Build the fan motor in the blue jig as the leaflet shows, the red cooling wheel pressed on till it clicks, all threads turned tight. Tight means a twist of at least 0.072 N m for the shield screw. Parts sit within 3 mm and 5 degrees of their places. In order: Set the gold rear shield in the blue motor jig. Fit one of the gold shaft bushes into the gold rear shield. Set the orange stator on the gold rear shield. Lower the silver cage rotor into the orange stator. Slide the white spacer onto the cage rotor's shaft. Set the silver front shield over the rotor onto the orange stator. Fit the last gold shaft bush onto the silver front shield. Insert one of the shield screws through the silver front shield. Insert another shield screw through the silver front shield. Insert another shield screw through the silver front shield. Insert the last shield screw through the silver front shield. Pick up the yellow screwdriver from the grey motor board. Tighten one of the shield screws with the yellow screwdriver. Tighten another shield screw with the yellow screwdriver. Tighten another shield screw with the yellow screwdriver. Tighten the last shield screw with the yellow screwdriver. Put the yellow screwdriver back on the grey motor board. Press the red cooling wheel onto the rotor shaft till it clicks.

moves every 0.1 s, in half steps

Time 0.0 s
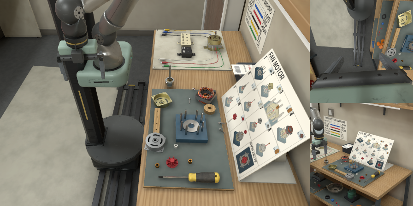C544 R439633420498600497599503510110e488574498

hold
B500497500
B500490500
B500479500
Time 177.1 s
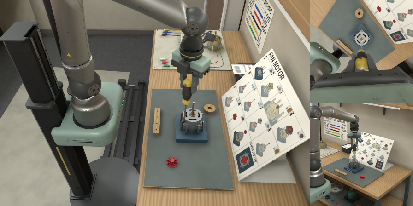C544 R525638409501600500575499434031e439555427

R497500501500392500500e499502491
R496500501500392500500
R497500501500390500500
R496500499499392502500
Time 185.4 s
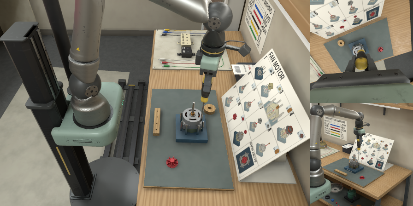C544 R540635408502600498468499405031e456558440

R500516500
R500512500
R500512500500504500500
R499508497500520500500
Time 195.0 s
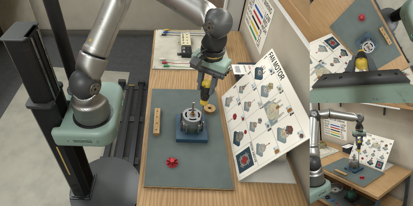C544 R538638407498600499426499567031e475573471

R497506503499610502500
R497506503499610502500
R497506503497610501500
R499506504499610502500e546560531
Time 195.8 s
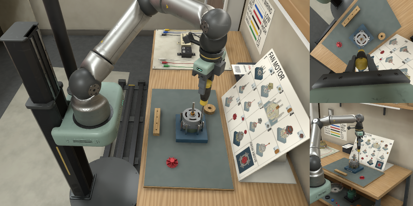C544 R538638409499600502564499577031e492596484

R501506503499560502500
R501506503499528502500
R500506500
hold
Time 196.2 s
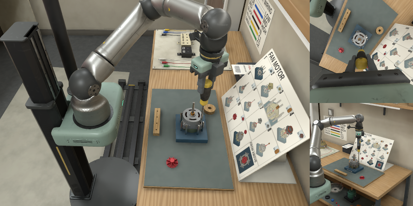C544 R538638409500600502583499556031e495600485

hold
R500498500501494503500
R500492500501486503500
R497492501499474502500
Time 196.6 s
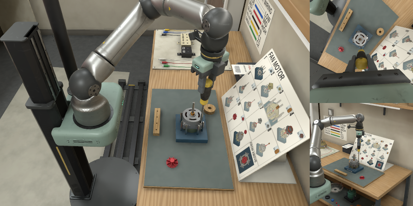C544 R538638409499600502578500563031e495599484

R498496499500456500500
R499500497500428500500
R497498497500406500500e470456489
R499498497500396500500
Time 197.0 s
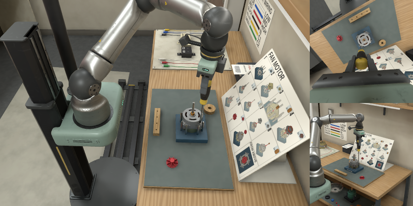C544 R538637408497600501529500596031e490592482

R501500498500392500500
R499500496500392500500
R501500498500392500500e460452471
R501500496502392501500
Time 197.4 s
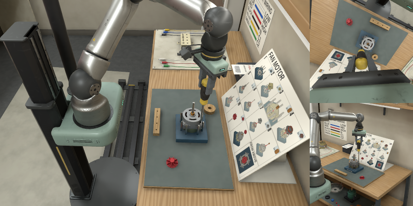C544 R538638408497600499449500586031e481580477

R503498497502392501500
R503498499500392500500
R503498499500392500500e458458457
R503498499500392500500
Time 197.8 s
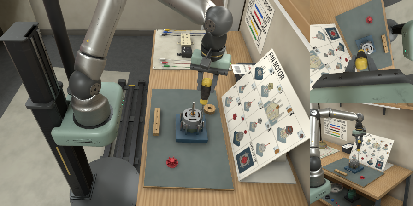C544 R539637407498600497402499520031e471570467

R504500499500392500500
R504500501502392501500
R502500501502394501500e470472449
R502498501500394500500
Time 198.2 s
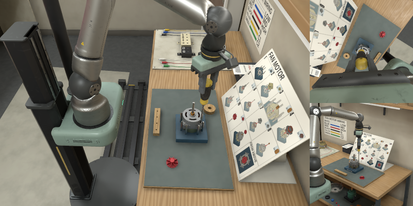C544 R539637407500600497419499441031e463562455

R503500503500392500500
R501500503500392500500
R501500503500392500500e482490466
R501498504500392500500
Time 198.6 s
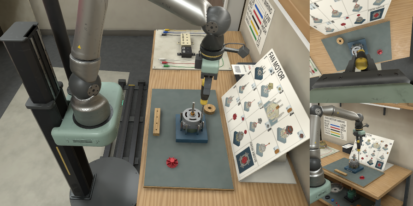C544 R540638408502600498490499401031e458559446

R501500504500394500500
R499500502502394501500
R499498502499392502500
R499498504500392500500
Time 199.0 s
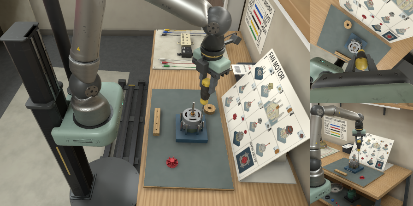C544 R540637408502600500558499419031e456558440

R497500503500392500500e496500492
R496500501500392500500
R497500501500392500500
R496500499500392500500
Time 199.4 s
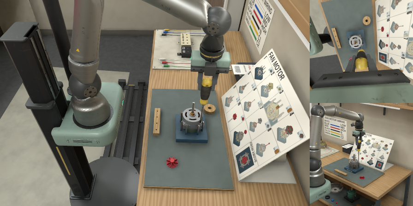C544 R539637409501600502600499498031e456558438

R497500501500394500500
R497500501500406500500
R498500499500426500500
R498500499500458500500
